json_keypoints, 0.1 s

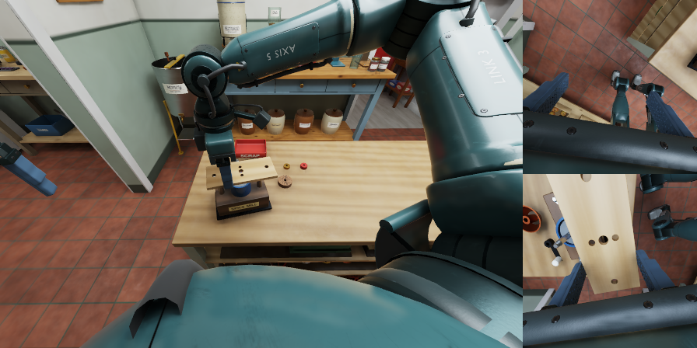R 404 -68 239, 0 0 -100, -99 16 0, 71. L 421 292 299, 0 0 -100, 0 -100 0, 110. Base. Head -23 46. Camera 104 -31 527, 64 -27 -72, -39 -92 0
{"right": {"points": [403.4, -68.6, 358.9, 448.5, -75.6, 238.9, 358.6, -61.1, 238.8]}, "left": {"points": [420.9, 291.9, 419.2, 420.9, 226.9, 299.2, 420.7, 356.9, 299.3]}, "base": [0.0, 0.0, 0.000], "head": [-0.398, 0.799]}

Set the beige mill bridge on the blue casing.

{"right": {"points": [406.9, -69.4, 359.4, 446.7, -75.7, 239.4, 367.2, -63.0, 239.4]}, "left": {"points": [420.8, 292.0, 419.7, 420.9, 227.0, 299.7, 420.7, 357.0, 299.7]}, "head": [-0.397, 0.798]}
